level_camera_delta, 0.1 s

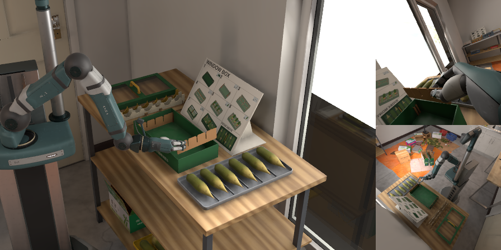R -26 1209 1766, 76 33 56, 63 -17 -76, 0, tips 16 40 124, 21 54 124, 6 52 124. Base. Camera 2199, 0 54 84, 100 0 0

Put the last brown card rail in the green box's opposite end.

R500506502501500499500t500512495i500494498m499495498 B500500500
